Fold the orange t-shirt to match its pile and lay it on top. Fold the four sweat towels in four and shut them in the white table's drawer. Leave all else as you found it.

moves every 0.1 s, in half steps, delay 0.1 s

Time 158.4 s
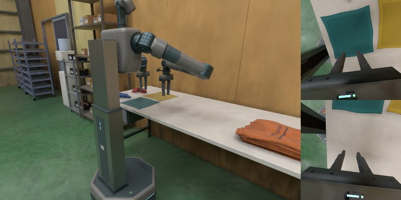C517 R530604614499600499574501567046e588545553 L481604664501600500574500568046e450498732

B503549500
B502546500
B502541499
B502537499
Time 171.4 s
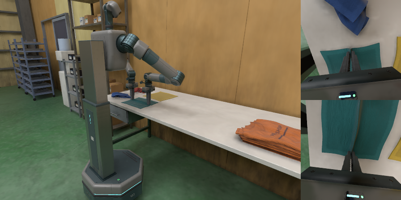C517 R495636652500600500569500573005e550562589 L452636694500600500569500573004e416531762

R494436495490502510500 L497438497490502510500
R496434493488504513500 L496436496488502513500
R493436490485502513500 L496434496486504515500
R488436489483502515500 L493434493486504515500e506438511
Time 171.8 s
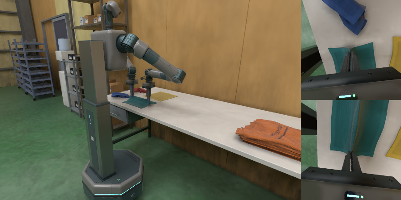C517 R494627652495600495569507572005e552558590 L451628693496600495569507572004e416525763

R484436485483502515500 L488436489485502516500
R483436484484502517500 L485436486484502517500
R478438479482502519500 L481438482481502520500
R475438477479502519500 L478438479481504520500
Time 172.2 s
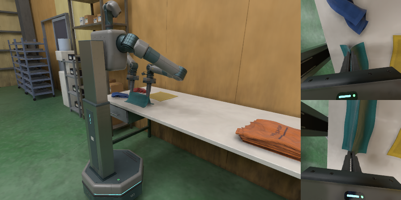C517 R492617650486598487569519569005e555554593 L450617692487598487569519570004e417515765

R469442471478504520500 L472444474479504522500
R465448467478504520500 L469448471481504520500
R465458467481502518500 L468460470482502519500
R469470471485502513500 L471470473485502516500
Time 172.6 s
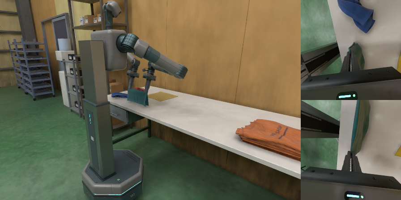C517 R487607646474594476567535565004e556551595 L446607688475594476568535565004e416510766

R478482479490500510500 L481482482
L490490490
hold
hold
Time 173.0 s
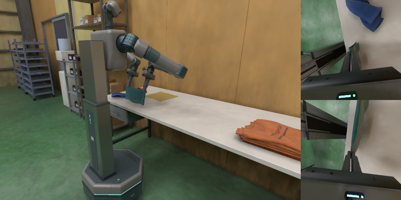C517 R483603642468590470565544562004e556551595 L443603685469590470565543562004e416509767

hold
hold
hold
R500500497 L497500500
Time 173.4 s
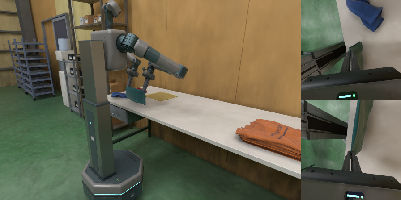C517 R483603642468590470565544562004e556551595 L443603685469590470565543562004e416509767

hold
hold
hold
hold
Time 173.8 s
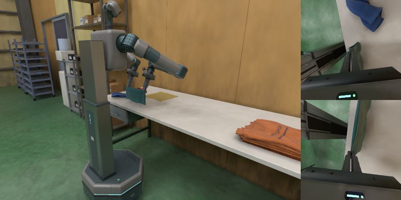C517 R484603642468590470565544562004e556551595 L442603685469590470565543562004e416509767

hold
L497500497
hold
hold
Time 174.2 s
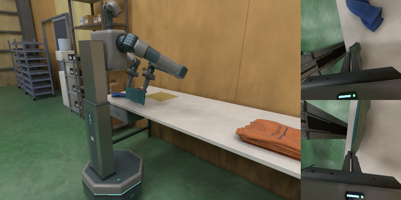C517 R484603642468590470565544562004e556551595 L442603685469590470565543562004e416510767

hold
hold
hold
hold
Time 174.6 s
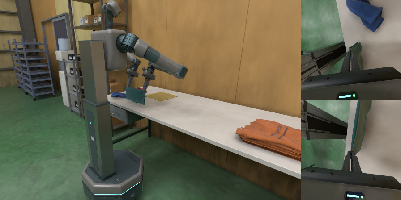C517 R484603642468590470565544562004e556551595 L442603685469590470565543562004e416510767

hold
hold
hold
hold
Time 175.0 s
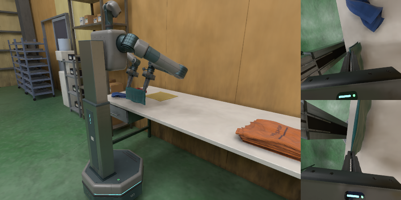C517 R484603642468590470565544562004e556551595 L442603685469590470565543562004e416510767

hold
hold
hold
hold
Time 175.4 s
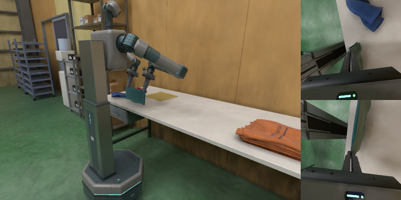C517 R484603642468590470565544562004e556551595 L442603685469590470565543562004e416510767

hold
L499500501499500501500
R506504505497500500500 L506504505
R513512512 L513512512497500503500
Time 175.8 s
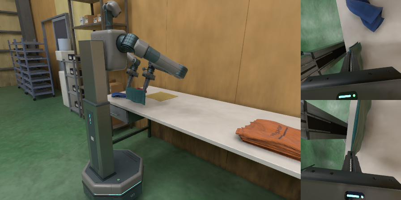C517 R484603642468590470565544562004e556551595 L442603685469590470565544562004e416510767

R522520521494500503500 L522520521496500504500e510506495
R526524525496500504500 L526526525495500506500e511512494
R529528527496502504500 L530528526495500506500
R529530527496502504500 L529530525495500506500
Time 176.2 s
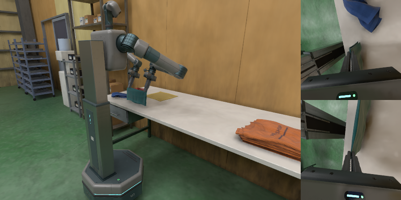C517 R487606645467588467564547561004e555552596 L446606688466589468564546561004e416511766

R528532526496500504500 L528530523495500506500
R526532525496500504500 L526532525496500504500
R525534523496500504500 L525534523496500504500
R525536523496500504500 L525536523496500504500
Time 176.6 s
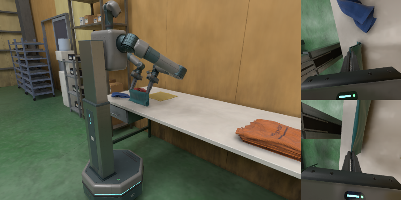C517 R492611650464586465563550559004e554553597 L451612693463586465562551559004e418515765

R523536522496500504500 L525538523496500504500
R525536523496500504500 L525538523496500504500
R525536523496500504500 L525536523496500504500
R526536522496500504500 L523536522495500506500
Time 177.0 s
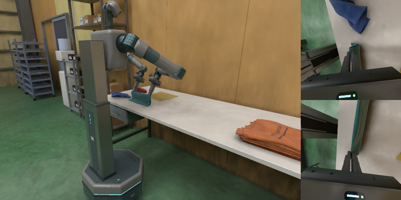C517 R496618654461584463561554558004e553554600 L455618697461584463561554558004e420520763

R525536523495500506500 L525536523495500506500
R525536523495500506500 L523536522495500506500
R525536523495500506500 L525536523495500506500e528528479
R525534523496500504500 L525534523495500506500
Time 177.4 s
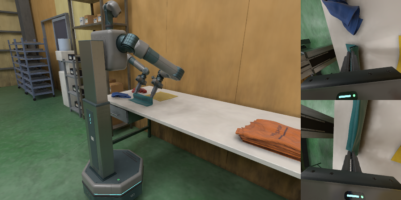C517 R501624658458581460559558556004e551556604 L460625701458581460559558556004e423525761

R526534522496500504500 L525534523496500504500
R528532523496500504500 L526532525496500504500
R528532526496500504500 L526532525496500504500
R528528526496500504500 L528530526496500504500
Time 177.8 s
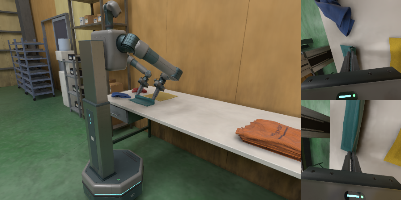C517 R506631663455578457557562554004e547558610 L465631706455578457557562554004e428532756

R526524525 L525524526
R522518521497500500500 L520518519497500503500
R513510512 L513510512
hold
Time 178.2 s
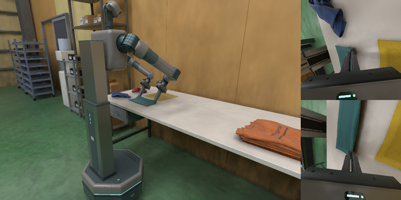C517 R510635667453577456556564552004e545558616 L469636710454576455555565552004e432536753

hold
hold
hold
hold
hold
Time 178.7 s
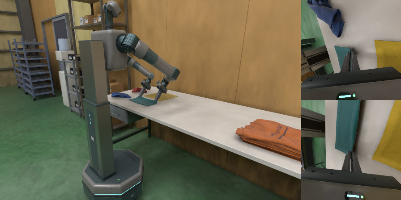C517 R511636668454577456556564552004e545558616 L470636711453576455555565552004e432536752

hold
L499496499
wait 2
L499498499
hold
R499498499500500500513 L499498499500500500514
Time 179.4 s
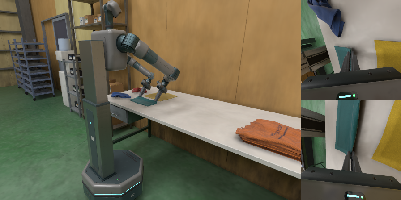C517 R511636668454577456556564552004e545558616 L470636711453576455555565552004e432536752

hold
hold
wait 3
R504490504 L506490505
R512480511 L513480512
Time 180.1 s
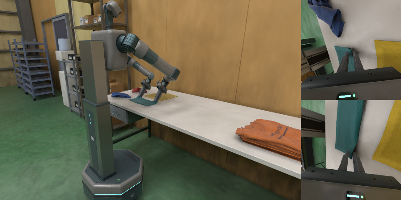C517 R511636668454577455556564552017e545558616 L470636711453576455555565552018e432536752

R519468518501500499500 L520466519503500497500
R523460519503500497507 L522460521504500496507e513468507
R523454519508500491500 L522452521510500490500
R520454516514500485505 L519452518515500484510
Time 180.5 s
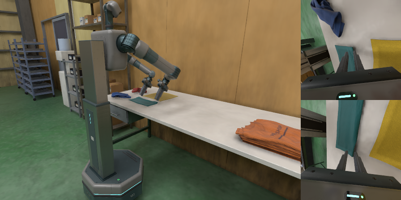C517 R514631671455578456557563553024e546555618 L473631714455577456556563553025e433533753

R515456514518500481500 L516454512518500481500
R510462510516500483500 L510462510518500481500
R506476505512500490500 L506476505
R503488503 L503488503505500494500
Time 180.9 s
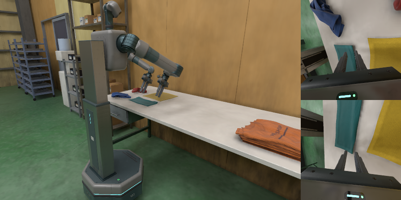C517 R517623673463586465563551559030e551550614 L476623716464586465563550559030e430522759

hold
hold
hold
L497498497
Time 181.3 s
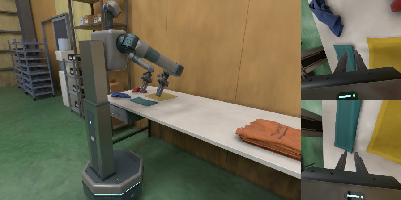C517 R517623674463586466563550559030e551550613 L476623717464587465563550560030e429521759

hold
hold
L497498497
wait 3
R513494515504500493505 L515494517505500494505
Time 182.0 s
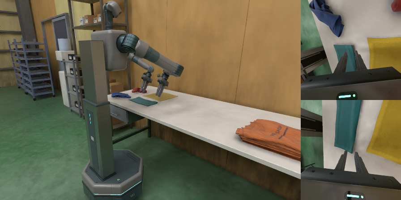C517 R517623673463586465563550559030e551550613 L476623716464587465563550560030e429521759

R531490535510500487511 L532490536511502488511
R548486557516500483500 L550486558516502483500e511476500
R557488568519500480505 L560486568518502481505e517476497
R563488573521500478500 L566488576521502478500e517476497
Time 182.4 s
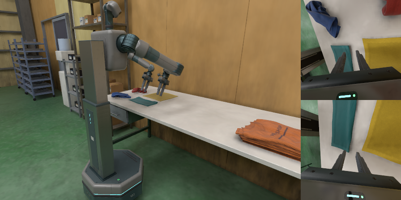C517 R521622678468590469565544561041e552548615 L481622721468590470566544561041e430519759

R564490575522502477500 L570490577522502477500e518480495
R566494576523502475500 L569494579523502475500e511484497
R566496576523502475500 L570496580523502475500e513488495
R564508575522502474500 L569506579523502475500e515498492
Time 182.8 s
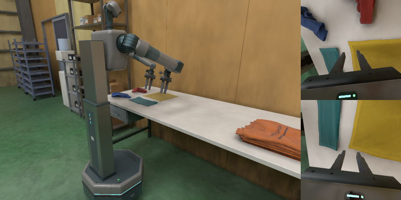C517 R534621693482597482571525566046e552543621 L494621736482597483571525565046e432514759

R561520572523502475503 L566520576523502475503e518510490
R554538565522502477500 L560540568522502477500e517526485
R548554554519502480500 L551554559519502480500e521538481
R534560537514502485500 L535562541514502485500
